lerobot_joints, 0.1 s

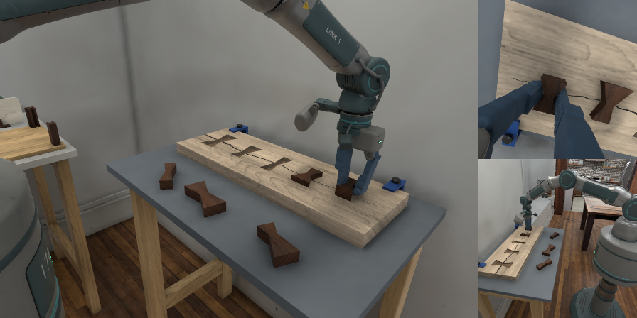R joints 0 69 54 0 56 -16, 765 -4 51, 1 -1 -100, -28 96 -1, 25. Torso joints 245. Base. Camera 248 -459 405, 43 80 -41, 89 -46 2
{"j1.pos": 0.2, "j2.pos": 69.5, "j3.pos": 54.1, "j4.pos": -0.4, "j5.pos": 55.6, "j6.pos": -16.1, "grip.pos": 28, "t1.pos": 245.1, "forward.pos": 0.0, "left.pos": 0.0, "turn_left.pos": 0.0}

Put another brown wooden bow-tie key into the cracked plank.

{"j1.pos": 0.2, "j2.pos": 69.7, "j3.pos": 54.3, "j4.pos": -0.4, "j5.pos": 55.1, "j6.pos": -16.1, "grip.pos": 0, "t1.pos": 245.1, "forward.pos": 0.1, "left.pos": 0.0, "turn_left.pos": 0.0}
